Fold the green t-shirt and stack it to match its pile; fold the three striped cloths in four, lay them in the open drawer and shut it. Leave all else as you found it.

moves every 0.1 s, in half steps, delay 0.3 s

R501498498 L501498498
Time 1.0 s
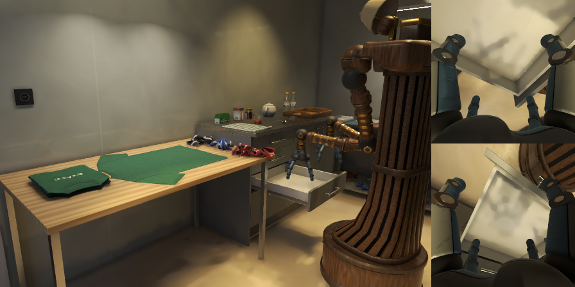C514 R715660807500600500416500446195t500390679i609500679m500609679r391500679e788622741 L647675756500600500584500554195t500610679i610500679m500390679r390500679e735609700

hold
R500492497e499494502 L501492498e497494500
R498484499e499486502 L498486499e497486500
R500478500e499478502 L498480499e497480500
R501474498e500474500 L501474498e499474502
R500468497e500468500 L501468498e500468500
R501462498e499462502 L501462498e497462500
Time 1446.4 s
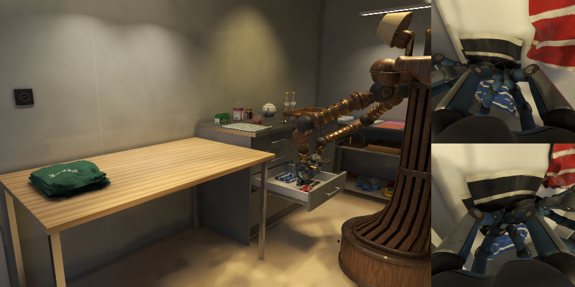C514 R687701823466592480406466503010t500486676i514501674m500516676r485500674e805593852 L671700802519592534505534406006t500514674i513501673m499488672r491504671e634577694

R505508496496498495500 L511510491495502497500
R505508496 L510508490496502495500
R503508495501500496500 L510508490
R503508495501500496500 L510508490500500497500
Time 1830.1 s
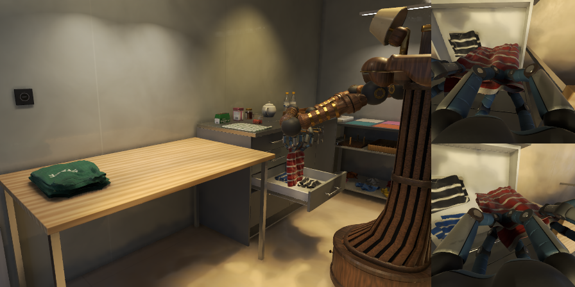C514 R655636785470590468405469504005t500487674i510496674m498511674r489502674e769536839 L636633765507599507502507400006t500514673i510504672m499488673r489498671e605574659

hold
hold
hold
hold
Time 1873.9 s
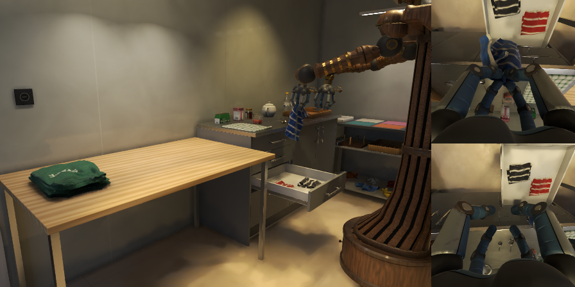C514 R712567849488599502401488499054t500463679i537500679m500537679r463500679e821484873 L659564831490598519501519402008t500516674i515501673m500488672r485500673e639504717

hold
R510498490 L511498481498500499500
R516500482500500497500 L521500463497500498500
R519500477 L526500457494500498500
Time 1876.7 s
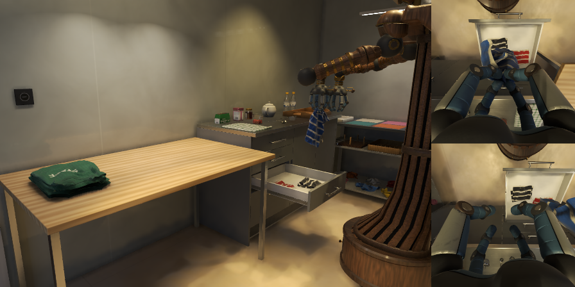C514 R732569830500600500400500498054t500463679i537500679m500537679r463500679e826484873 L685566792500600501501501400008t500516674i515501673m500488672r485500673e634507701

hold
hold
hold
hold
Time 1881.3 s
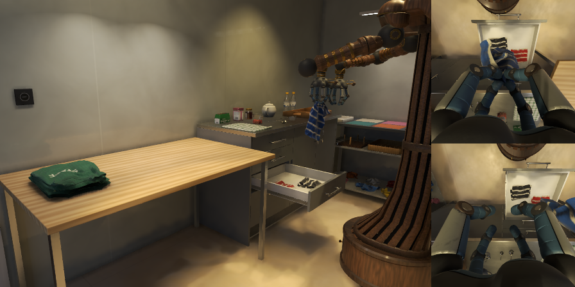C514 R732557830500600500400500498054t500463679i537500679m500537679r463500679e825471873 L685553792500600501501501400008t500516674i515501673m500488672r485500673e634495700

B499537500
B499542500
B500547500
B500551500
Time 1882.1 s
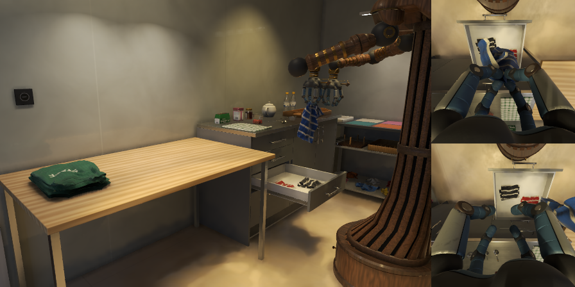C514 R710557807500600500400500498054t500463679i537500679m500537679r463500679e804471850 L663553769500600501501501400008t500516674i515501673m500488672r485500673e612495678

B499567500
B499568500
B499568500
B499568500
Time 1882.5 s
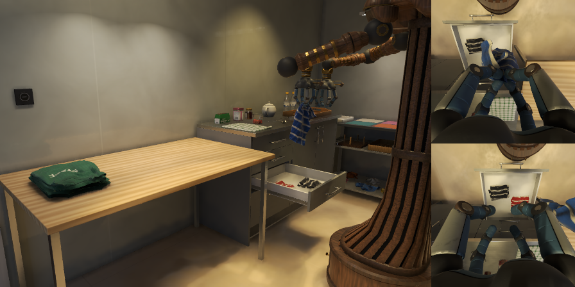C514 R694557790500600500400500498054t500463679i537500679m500537679r463500679e785471830 L646553752500600501501501400008t500516674i515501673m500488672r485500673e593495658

B499567501
B499565500
B499563500
B500560500
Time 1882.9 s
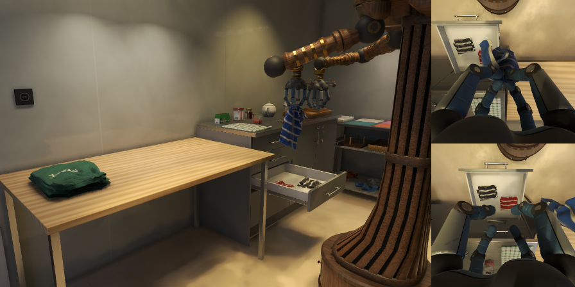C514 R670557765500600500400500498054t500463679i537500679m500537679r463500679e764471808 L623553727500600501501501400008t500516674i515501673m500488672r485500673e572495636

B500557500
B499553500
B499548500
B499542500
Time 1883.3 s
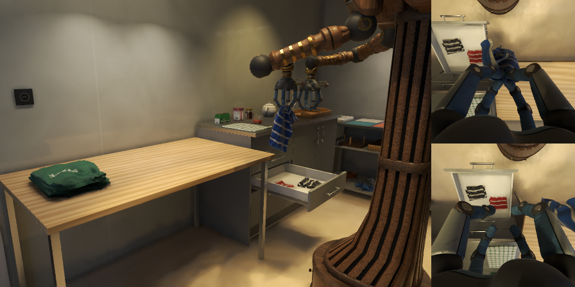C514 R650557744500600500400500498054t500463679i537500679m500537679r463500679e744471787 L603553706500600501501501400008t500516674i515501673m500488672r485500673e553495615

B500537500
B500532501
B500525500
B499518500
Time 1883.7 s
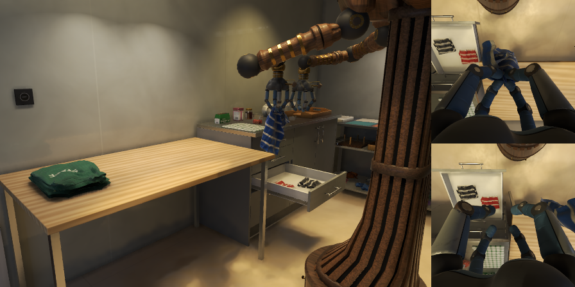C514 R635557728500600501400500498054t500463679i537500679m500537679r463500679e729471772 L587553690500600501501501400008t500516674i515501673m500488672r485500673e538495599

B500512500
B500506500
B502504500
B505508500
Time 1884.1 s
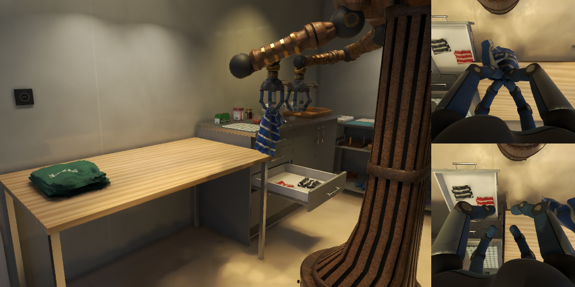C514 R627557719500600501400500498054t500463679i537500679m500537679r463500679e720471763 L579553681500600501501501400008t500516674i515501673m500488672r485500673e530495591

B509516500
B514524500
B518531500
B522537500
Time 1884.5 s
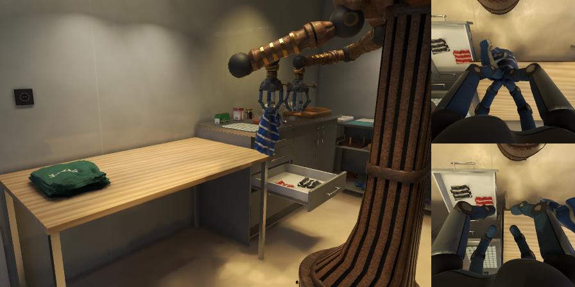C514 R625557719500600500400500498054t500463679i537500679m500537679r463500679e718471762 L578553680500600501501501400008t500516674i515501673m500488672r485500673e527495589

B525543500
B528547500
B530550500
B532554501
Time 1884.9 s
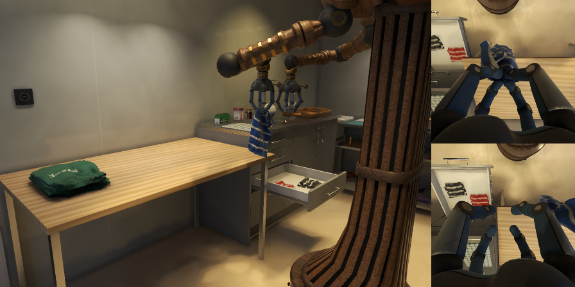C514 R609557714500600500400500498054t500463679i537500679m500537679r463500679e702471758 L562553676500600501501501400008t500516674i515501673m500488672r485500673e512495585

B533557501
B534558500
B535558500
B535558501
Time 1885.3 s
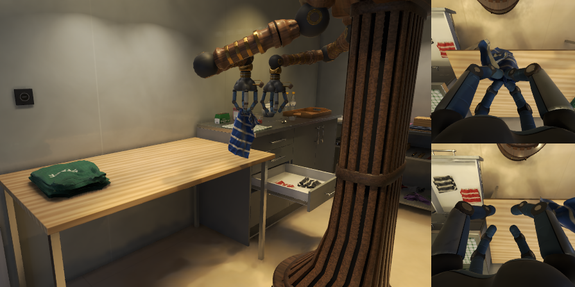C514 R584557708500600500400500498054t500463679i537500679m500537679r463500679e677471751 L537553669500600501501501400008t500516674i515501673m500488672r485500673e487495578

B533557501
B532555500
B531552500
B528548500
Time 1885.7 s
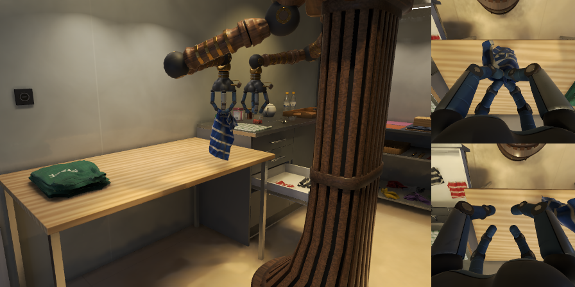C514 R554557699500600500400500498054t500463679i537500679m500537679r463500679e648471743 L507553661500600501501501400008t500516674i515501673m500488672r485500673e457495570

B525543500
B522537500
R506498499 B519531501
B515525501
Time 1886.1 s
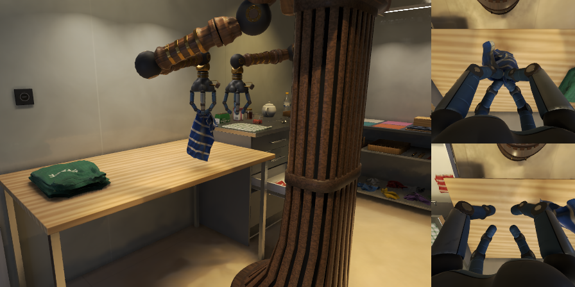C514 R528557692500600500400500498054t500463679i537500679m500537679r463500679e622471736 L481553654500600501501501400008t500516674i515501673m500488672r485500673e431495563

B511518500
B506511500
hold
hold
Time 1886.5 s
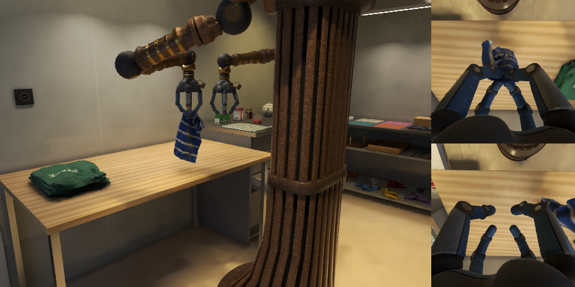C514 R511557687500600501400500498054t500463679i537500679m500537679r463500679e605471731 L464553649500600501501501400008t500516674i515501673m500488672r485500673e415495558

hold
hold
hold
hold
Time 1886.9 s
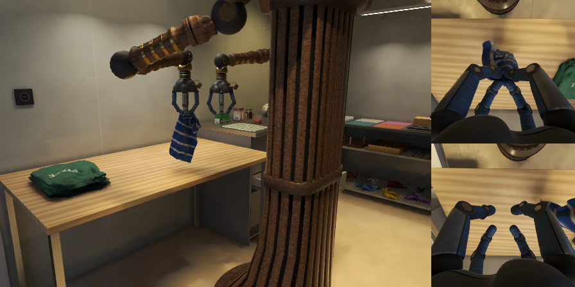C514 R509557686500600500400500498054t500463679i537500679m500537679r463500679e602471730 L461553648500600501501501400008t500516674i515501673m500488672r485500673e412495557

hold
hold
hold
hold
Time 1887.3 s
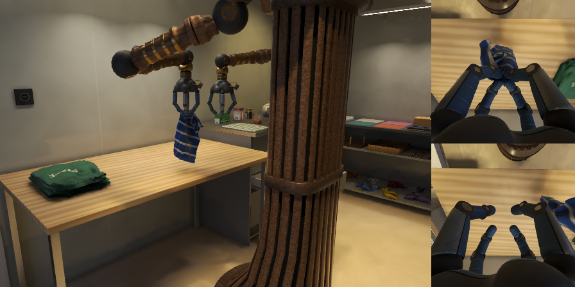C514 R509557687500600500400500498054t500463679i537500679m500537679r463500679e602471730 L462553648500600501501501400008t500516674i515501673m500488672r485500673e412495557

hold
hold
R502502504502500501500 L493498510502488501500
R502504511 L488498524503476502500
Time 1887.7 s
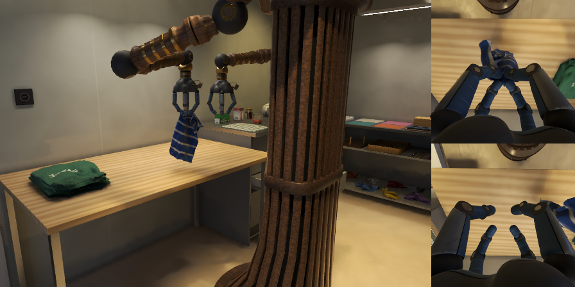C514 R509557686500600500400500498054t500463679i537500679m500537679r463500679e602471730 L462553648500600501501501400008t500516674i515501673m500488672r485500673e412495557

R505506513502500501500 L486498530504472501500
R505506513502500504500 L486498527504470501500
R504504512 L486498527503470502500
R505504513503500502500 L488498528503472502500
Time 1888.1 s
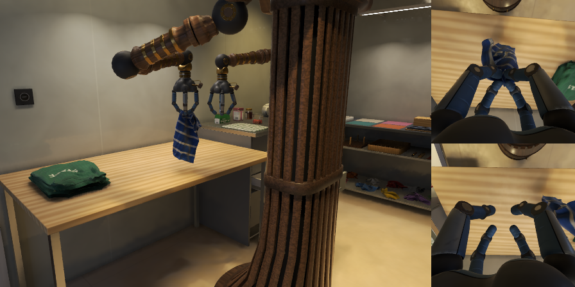C514 R509557688499600501400499498054t500463679i537500679m500537679r463500679e603471730 L460553651499600502510502401008t500516674i515501673m500488672r485500673e413495559

R504504515503502502500 L486500527504472501500e506502516
R502504514503502502500 L486500527506472502500
R504504512503500502500 L486498527505472503500
R504506512 L486498527503472502500
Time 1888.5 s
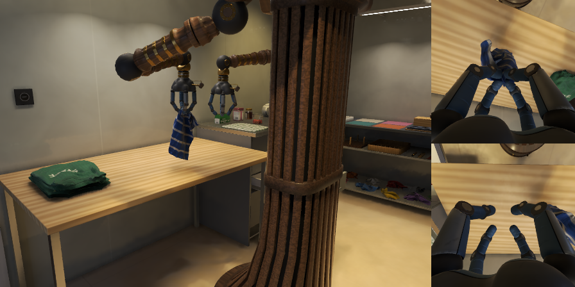C514 R510559692497600502400497498054t500463679i537500679m500537679r463500679e606472730 L457553658498600503533504406008t500516674i515501673m500488672r485500673e414497562

R504506512503500502500 L486498527504470501500
R505504513 L486498527506470502500
R505504513502500504500 L486496527505472503500
R504504512 L484498526503472502500e508498523
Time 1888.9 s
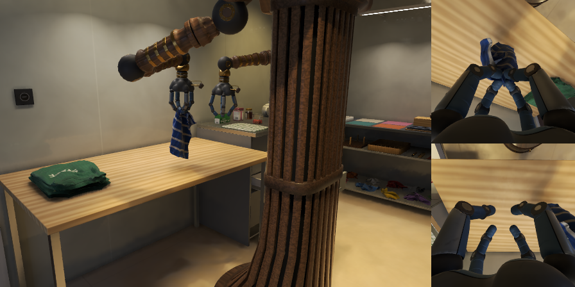C514 R510560695496600504400496498054t500463679i537500679m500537679r463500679e609472730 L454553664496600505550507414008t500516674i515501673m500488672r485500673e416498566

R499506512 L483498527504470501500e508498520
R496510512 L478498528504468498500e509502521
R495510511 L478500528504468498500e511504523
R494508513 L478500528504468498500i468499476e513504524
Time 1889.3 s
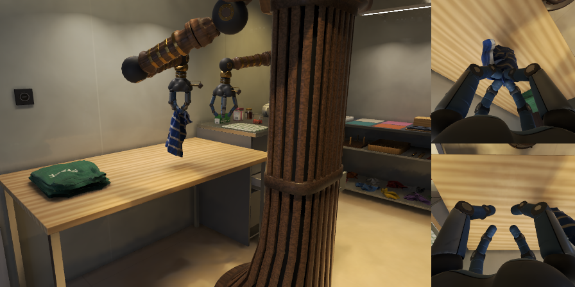C514 R511562699494600506400494498054t500463679i537500679m500537679r463500679e612473729 L450553672493600506570510430007t500515674i515501673m500488672r485501673e418499571

R494508513 L478498528504466498500e513502524
R496510512 L480500528503466500500e513502526
R496510512 L479500529503468500500e513500526
R496508512 L479500529504468498500e513500524
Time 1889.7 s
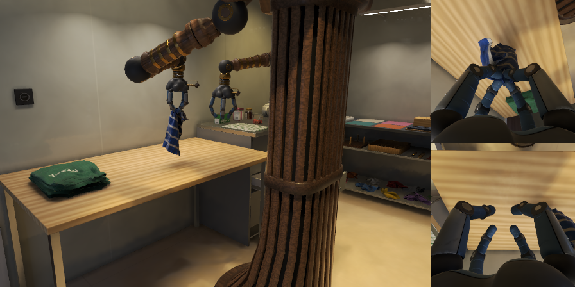C514 R510564703494600505400494498054t500463679i537500679m500537679r463500679e612474729 L445553679493600507586509450007t500515674i515501673m500488672r485501673e420499575

R494508513 L478498528506466499500e513500524
R495510511 L478498528506466499500e513498526
R495510511 L478498528504468498500
R496508512 L479498527503470500500
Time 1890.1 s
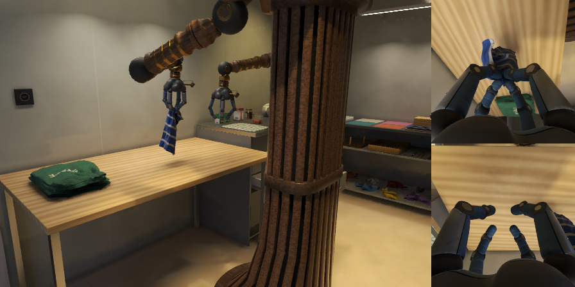C514 R509567706494600505400494498054t500463679i537500679m500537679r463500679e612475729 L440554686493600506596508474007t500515674i515501673m500488672r485501673e423499581

R498504506 L490500515503482500500
hold
hold
L499496494
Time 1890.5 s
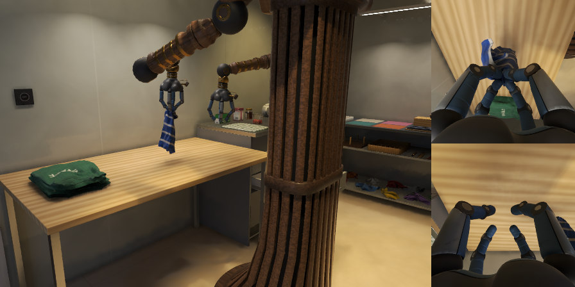C514 R508569709494600505400494498054t500463679i537500679m500537679r463500679e611476729 L435554693493600507600507496007t500515674i515501673m500488672r485501673e426499586

hold
hold
hold
L498500496
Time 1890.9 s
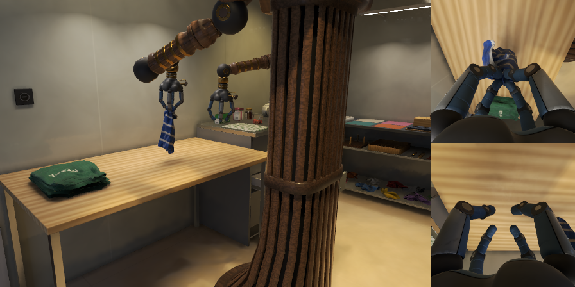C514 R508569710494600505400494498054t500463679i537500679m500537679r463500679e611476729 L434554694493599507600507501007t500515674i515501673m500488672r485501673e426499586

hold
hold
hold
hold
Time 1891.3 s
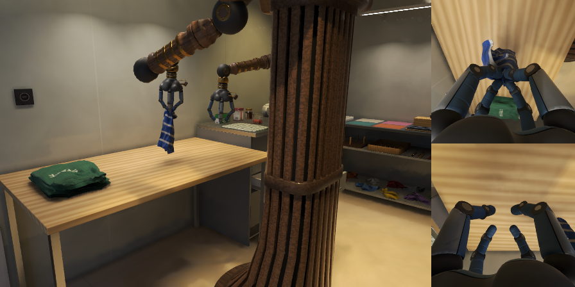C514 R508570710494600506400494498054t500463679i537500679m500537679r463500679e611476729 L434554694493599507600507501007t500515674i515501673m500488672r485501673e426499586

hold
hold
hold
hold
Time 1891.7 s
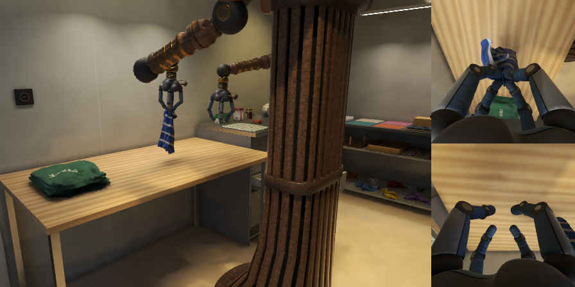C514 R508569710494600506400494498054t500463679i537500679m500537679r463500679e611476729 L434554694493599507600507501007t500515674i515501673m500488672r485501673e426499586

hold
hold
hold
hold
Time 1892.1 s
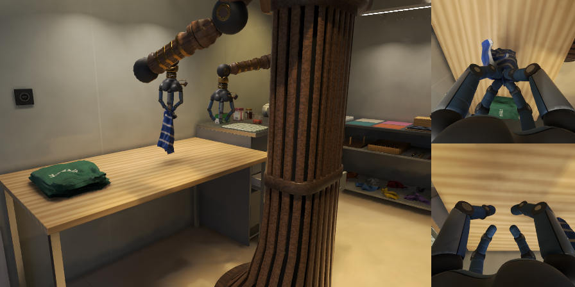C514 R508569710494600506400494498054t500463679i537500679m500537679r463500679e611476729 L434554694493599507600507501007t500515674i515501673m500488672r485501673e426499586

hold
hold
hold
hold
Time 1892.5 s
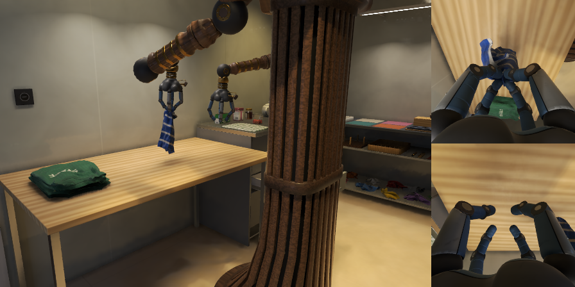C514 R508569710494600506400494498054t500463679i537500679m500537679r463500679e611476729 L434554694493599507600507501007t500515674i515501673m500488672r485501673e426499586

hold
hold
hold
hold
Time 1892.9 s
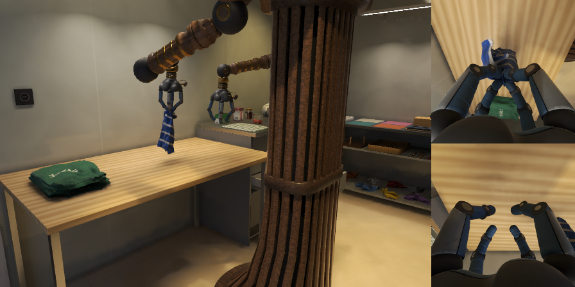C514 R508569710494600506400494498054t500463679i537500679m500537679r463500679e611476729 L434554694493599507600507501007t500515674i515501673m500488672r485501673e426499586

hold
hold
hold
hold
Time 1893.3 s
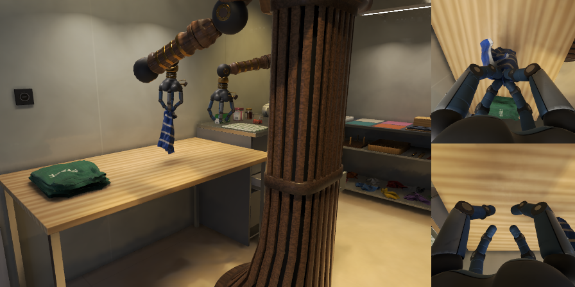C514 R508569710494600506400494498054t500463679i537500679m500537679r463500679e611476729 L434554694493599507600507501007t500515674i515501673m500488672r485501673e426499586

R499500502500494497500 L512504486502498501500
R495502507498486496500 L522512476502498504500
R494504508498482496500e482490504 L525516471504500505500
R496504509498482496500e482488504 L524514473
R496502509496484495500 L524514473503500502500
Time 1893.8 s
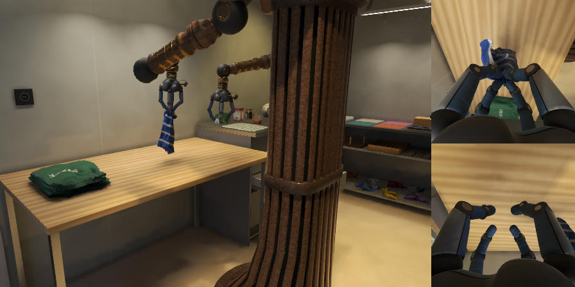C514 R508570710494600505400494496054t500463679i537500679m500537679r463500679e611475729 L435554693492599508600508502007t500515674i515501673m500488672r485501673e426500585

R496502509496484495500 L524514473503500502500e499516480
R496504509498484496500 L526516474503500502500e500516483
R494504508498484496500 L524516473503500502500
R495504507498484499500 L522518472503500502500
